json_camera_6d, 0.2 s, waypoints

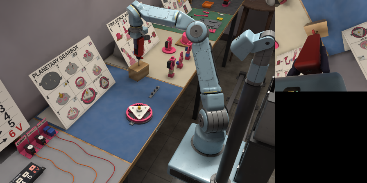R -8 -248 1420, 0 79 61, -65 47 -60, 41. Base. Camera 900, -1 -78 -62
{"arm": {"position": [-0.008, -0.248, 1.420], "rotation": [0.762, 0.397, -0.512, -0.648, 0.467, -0.602], "gripper": 0.041}, "base": [0.000, 0.000, 0.000]}

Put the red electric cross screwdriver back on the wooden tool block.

{"arm": {"position": [-0.007, -0.235, 1.430], "rotation": [0.762, 0.398, -0.511, -0.648, 0.469, -0.601], "gripper": 0.032}, "base": [0.000, 0.000, 0.000]}
